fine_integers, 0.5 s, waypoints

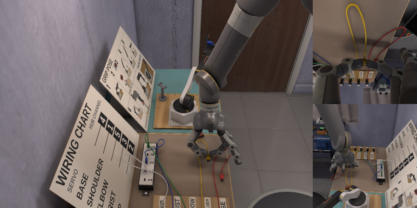R 466 174 51, -15 33 -93, -93 -36 2, 4, tips 0 -16 158, 30 97 175, 0 12 160, -30 97 175. Camera 321 830 888, 34 -66 -66, -91 -42 -5
46564,17447,5101,-23962,16542,4701,447,0,-1609,15799,3034,9724,17529,0,1168,16009,-3035,9745,17495

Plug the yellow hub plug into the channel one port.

49664,18146,7178,-26280,13710,633,0,0,-455,15170,3034,9787,17456,0,-590,14968,-3034,9779,17467
